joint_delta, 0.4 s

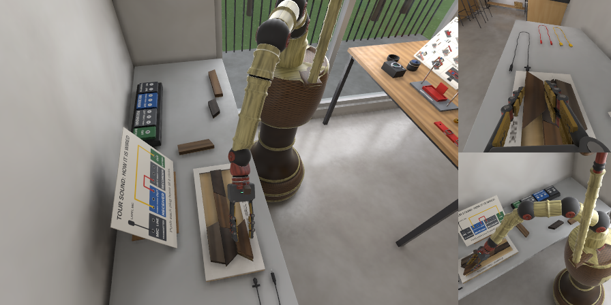R joints -58 54 28 62 123 24 26, 421 798 85, 8 78 -62, 99 2 16, 47. Torso joints 307. Base. Camera 528 1132 960, -11 -63 -77, -99 16 0

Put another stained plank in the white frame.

R498502503496507501495492
